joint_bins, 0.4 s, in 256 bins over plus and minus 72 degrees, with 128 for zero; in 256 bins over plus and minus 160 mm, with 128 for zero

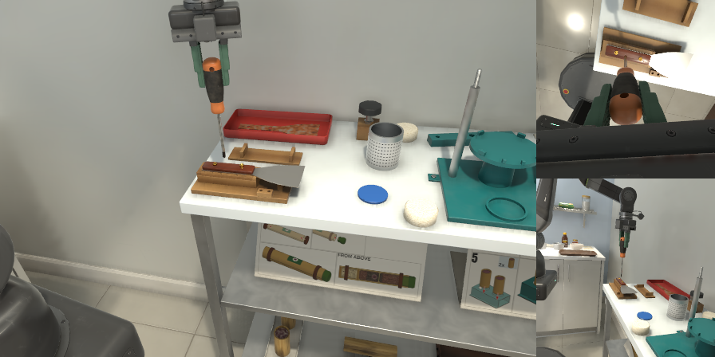R joints 2 25 83 0 71 -29, 524 -80 232, 0 0 -100, 46 -89 0, 31. Torso joints 489. Base. Camera -61 -446 492, 74 34 -58, 39 -92 -5

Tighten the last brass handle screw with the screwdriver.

131 129 127 128 128 39 50 128 128 128 128
